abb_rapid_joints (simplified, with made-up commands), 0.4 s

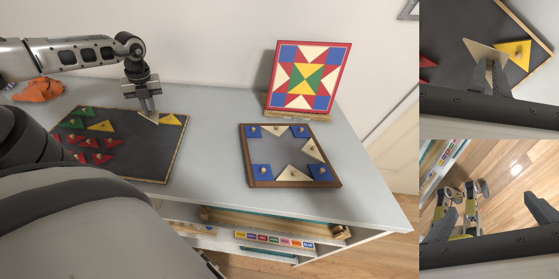R joints -7 106 33 133 -61 97 -129, 274 -296 1059, 0 0 -100, 0 -100 0, 110. L joints 92 92 -101 98 -92 82 61, 343 513 879, 0 1 -100, 82 -57 -1, 12. Torso joints 381. Base. Head 39 47. Camera 102 50 1253, 53 43 -74, 63 -78 0
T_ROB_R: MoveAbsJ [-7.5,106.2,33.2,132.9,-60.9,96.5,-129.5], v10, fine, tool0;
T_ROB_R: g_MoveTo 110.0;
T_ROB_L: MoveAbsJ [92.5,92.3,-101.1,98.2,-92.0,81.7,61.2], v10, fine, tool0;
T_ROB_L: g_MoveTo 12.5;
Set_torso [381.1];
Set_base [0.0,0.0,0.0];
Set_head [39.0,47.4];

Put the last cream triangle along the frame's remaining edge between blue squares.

T_ROB_R: MoveAbsJ [-7.6,106.1,33.3,133.0,-61.1,96.5,-129.4], v10, fine, tool0;
T_ROB_L: MoveAbsJ [96.6,79.4,-106.6,107.0,-91.9,79.9,65.2], v400, fine, tool0;
T_ROB_L: g_MoveTo 0.4;
Set_base [-0.2,0.0,0.0];
Set_head [38.9,47.4];
